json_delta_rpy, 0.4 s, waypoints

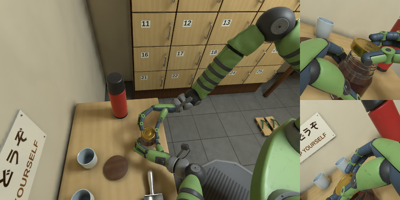R 596 205 120, -17 93 -34, 96 23 13, 55, tips 16 6 146, 23 73 144, 6 79 144. L 599 206 31, 69 -49 -53, -64 -75 -14, 71, tips 15 4 147, 23 -81 144, 6 -83 144. Camera 434 467 720, 35 -51 -78, -79 -61 5

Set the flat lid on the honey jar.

{"right": {"position": {"x": 0.4, "y": -2.0, "z": -10.4}, "rotation": {"roll": 0.3, "pitch": 0.2, "yaw": 0.0}, "grip": 0.34, "thumb": {"thumb_x": -0.1, "thumb_y": 2.7, "thumb_z": 0.1}, "index": {"index_x": 0.1, "index_y": 0.2, "index_z": 0.0}, "middle": {"middle_x": 0.0, "middle_y": -4.4, "middle_z": -0.4}}, "left": {"position": {"x": 0.5, "y": 0.5, "z": -1.5}, "rotation": {"roll": -0.1, "pitch": 0.3, "yaw": 0.0}, "grip": 0.47, "thumb": {"thumb_x": 0.0, "thumb_y": -33.0, "thumb_z": 3.0}, "index": {"index_x": -1.7, "index_y": 25.6, "index_z": -6.4}, "middle": {"middle_x": -0.4, "middle_y": 13.9, "middle_z": -3.8}}}
